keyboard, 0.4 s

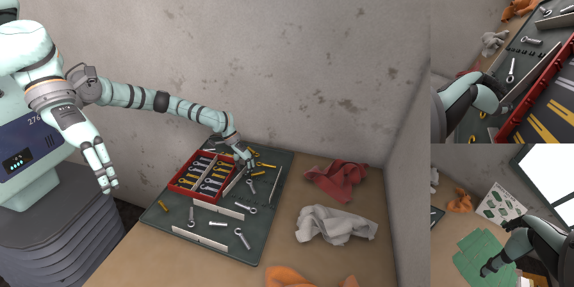R -203 256 316, 0 100 0, 68 0 -73, 81, tips 13 -10 103, 18 89 104, 3 90 105. L 78 613 728, 0 100 0, -82 0 57, 17, tips 13 -25 104, 20 -54 105, 5 -54 105. Camera 1439, -2 56 83, 100 4 0

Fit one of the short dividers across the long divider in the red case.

L> a1 r1 s1 x4 thumb 0 -3 0 index 0 2 0 middle 0 3 0
